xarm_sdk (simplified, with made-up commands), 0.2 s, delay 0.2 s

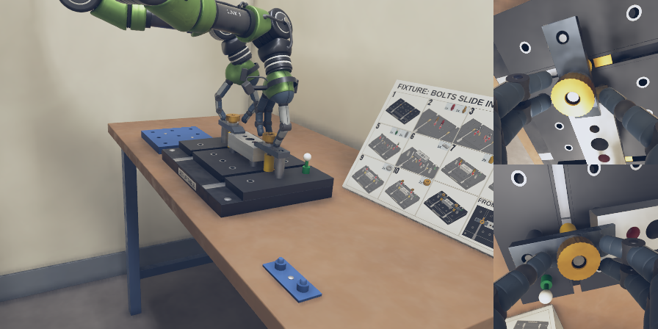R 590 -105 140, 1 16 -99, 3 99 16, 43, tips 0 -31 145, 12 29 147, -12 29 147. L 593 98 139, -14 6 -99, 91 -38 -15, 42, tips 0 30 145, 12 -29 146, -12 -29 147. Base. Camera 62 -956 413, 45 83 -33, 88 -47 5
right.set_servo_cartesian([590.0, -105.0, 139.9, 170.9, 0.1, 178.1])
right.set_gripper_position(290)
right.move_thumb(0.0, -30.7, 145.2)
right.move_index(11.5, 29.4, 146.8)
right.move_middle(-11.5, 29.4, 147.1)
left.set_servo_cartesian([593.2, 97.5, 138.9, -171.2, 0.2, 67.5])
left.set_gripper_position(286)
left.move_thumb(0.0, 30.3, 144.9)
left.move_index(11.5, -29.2, 146.3)
left.move_middle(-11.5, -29.4, 146.6)
base.move(0.0, 0.0, 0.0)

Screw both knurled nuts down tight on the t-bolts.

right.set_servo_cartesian([590.0, -105.0, 139.8, 170.9, 0.1, 178.1])
right.set_gripper_position(199)
right.move_thumb(0.0, -23.0, 145.7)
right.move_index(11.5, 22.5, 146.8)
right.move_middle(-11.5, 21.0, 147.1)
left.set_servo_cartesian([593.1, 97.6, 138.9, -171.2, 0.1, 67.4])
left.set_gripper_position(218)
left.move_thumb(0.0, 24.9, 144.9)
left.move_index(11.5, -23.7, 146.3)
left.move_middle(-11.5, -22.4, 146.6)
base.move(-0.1, 0.0, 0.0)
